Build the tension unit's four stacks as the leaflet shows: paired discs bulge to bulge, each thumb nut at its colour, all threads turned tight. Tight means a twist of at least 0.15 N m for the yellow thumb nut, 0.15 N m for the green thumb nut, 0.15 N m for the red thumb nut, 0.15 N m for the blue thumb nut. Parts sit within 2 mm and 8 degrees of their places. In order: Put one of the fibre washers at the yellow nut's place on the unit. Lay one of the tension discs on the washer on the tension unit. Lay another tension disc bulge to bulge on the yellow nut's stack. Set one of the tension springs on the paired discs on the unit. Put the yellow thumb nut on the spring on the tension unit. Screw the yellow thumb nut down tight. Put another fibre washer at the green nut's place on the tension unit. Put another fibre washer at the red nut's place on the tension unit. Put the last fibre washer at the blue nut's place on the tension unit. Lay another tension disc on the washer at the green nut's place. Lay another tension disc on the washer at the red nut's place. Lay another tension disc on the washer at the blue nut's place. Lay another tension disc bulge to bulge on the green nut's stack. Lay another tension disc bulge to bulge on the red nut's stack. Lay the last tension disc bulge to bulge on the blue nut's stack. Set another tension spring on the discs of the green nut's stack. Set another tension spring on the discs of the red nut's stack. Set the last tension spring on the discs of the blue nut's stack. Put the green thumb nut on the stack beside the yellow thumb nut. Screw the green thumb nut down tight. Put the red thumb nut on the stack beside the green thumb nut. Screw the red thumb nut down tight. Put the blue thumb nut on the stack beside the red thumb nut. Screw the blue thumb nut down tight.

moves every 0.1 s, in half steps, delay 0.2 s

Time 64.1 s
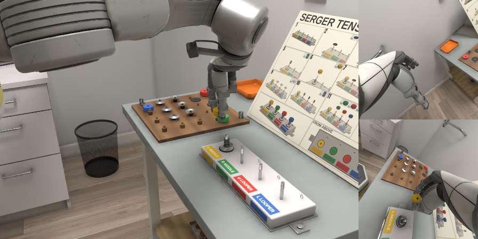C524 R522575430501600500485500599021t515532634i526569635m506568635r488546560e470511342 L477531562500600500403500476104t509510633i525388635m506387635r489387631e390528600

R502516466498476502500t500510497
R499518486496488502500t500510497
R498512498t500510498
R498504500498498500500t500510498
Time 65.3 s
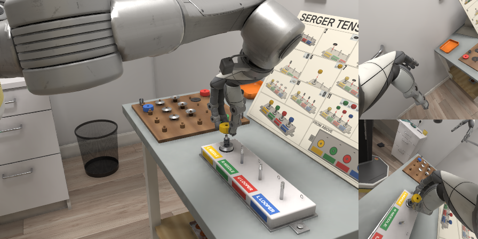C524 R523578418500600499457500590021t515531634i526569635m506568635r488546560e471516343 L477531562500600500403500476104t509510633i525388635m506387635r489387631e391528600

Rt500510497
R498498500t500510497i499494498
Rt500508498i499495499
Rt499507499i499496499m500496499
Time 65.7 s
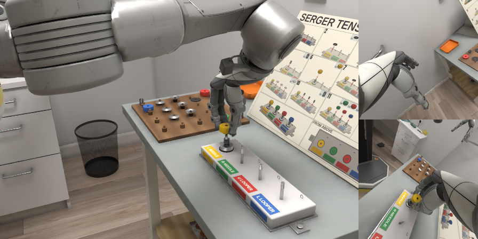C524 R523578418500600499457500590021t515532634i526569635m506568636r488546560e471516343 L477531562500600500403500476104t509510633i525388635m506387635r489387631e391528600

Rt499507498
Rt500508498
Rt500508498
Rt499508498r500500501
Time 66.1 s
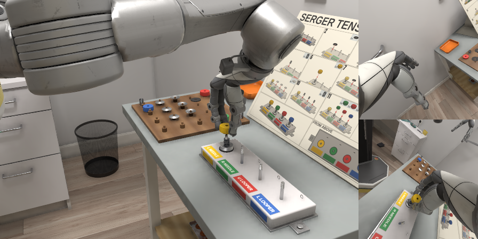C524 R523578419500600499457500590021t515531634i525569635m506568636r488546560e471516343 L477531562500600500403500476104t509510633i525388635m506387635r489387631e391528600

Rt499507498
Rt499507498
Rt499508498
R498498498502500498500t499508498
R496502498506500496500t499508498
R496504498508500496500t499508498
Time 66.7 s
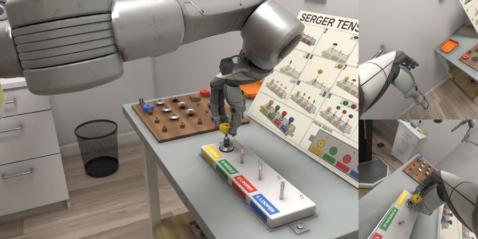C524 R523578419500600500457500590021t515531634i525569635m506568636r488546561e471516343 L477531562500600500403500476104t509510633i525388635m506387635r489387631e391528600

R496506500506500498500t499508498
R498506500t499508498m501496498
R498508500t499508498
R498508500t499508498
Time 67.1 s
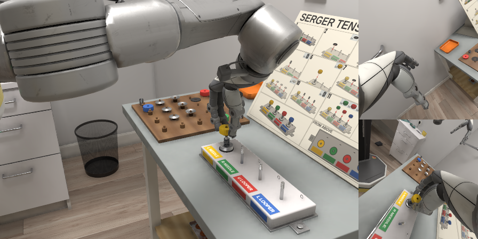C524 R523579419502600504457498590021t515531634i525569635m506568636r488546561e470517341 L477531562500600500403500476104t509510633i525388635m506387635r489387631e391528600

Rt499508499
Rt499508499
Rt499508498
Rt499508498
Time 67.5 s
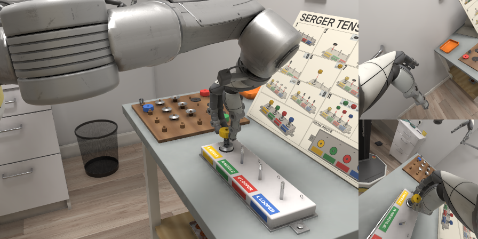C524 R523581419502600504457498590022t515531634i525569635m507568635r488546561e471518341 L477531562500600500403500476104t509510633i525388635m506387635r489387631e391528600

R498498498498504500500t500512497i499495499m499494498
R498498500496512502500t500513496i499494498r500500499
R498496500494534504500t500514496m500493497
R500496500496572504500t500513496m500493497e469468467
R500498498498598502500t500514496i499493498
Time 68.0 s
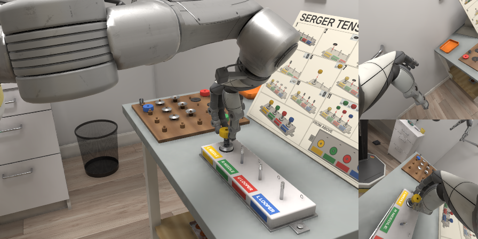C524 R523581419501600501462499593021t515531634i525568635m507568635r488546560e470517341 L477531562500600500403500476104t509510633i525388635m506387635r489387631e391528600

R498496496500598498500t500516495m499493497e454448462
R498498496502588498500t500516496i498492498m500492497
R498498498502580498500t500515496e471458485
R498498498502578498500t500515496i498491497
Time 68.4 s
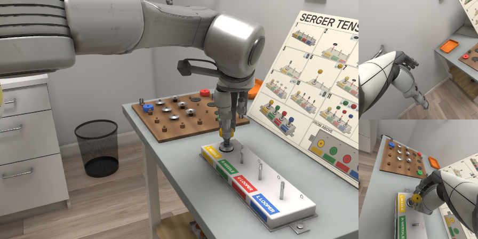C524 R523581419500600499524501597020t516532634i526569635m507568635r488546560e463509333 L477531562500600500403500476104t509510633i525388635m506387635r489387631e390528600

R496498500502576498500t500515495e490488494
R496498500502582500500t500515495
R496498500500594500500t500516496
R496498500500608498500t500515496
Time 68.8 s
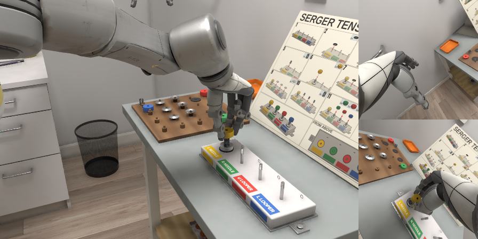C524 R523581419499600500571501571020t515532634i525569635m507568635r488546560e458504331 L477532562500600500403500476104t509510633i525388635m506387635r489387631e390528600

R496496500500614498500t500515496e546504552
R498496500500618498500t500515496
R498496500498618500500t500515496e564490597
R498496500498618500500t500516496m499492497
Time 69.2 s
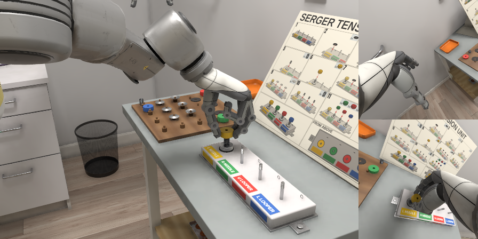C524 R523581419499600501600501503020t516532634i525569635m507568635r488546560e463506335 L477531562500600500403500476104t509510633i525388635m506387635r489387631e391528600

R498496500498618500500t500516495i499492498e557490612
R498496500496618500500t500516495
R498496500496618502500t500516495e541494606
R496498500496614502500t500516495e527474605
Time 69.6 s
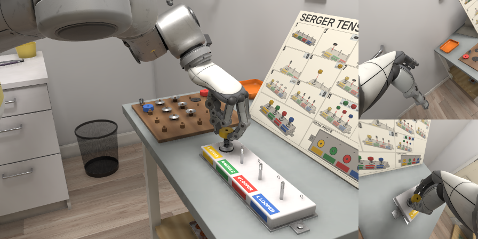C524 R523581419500600502570501428020t515532634i525568635m507568635r488546560e474504353 L477531562500600500403500476104t509510633i525388635m506387635r489387631e391528600

R496498500498598500500t500516495e512454600
R498496500498574500500t500516495e504454584
R498496500498540500500t500516495
Rt500516495
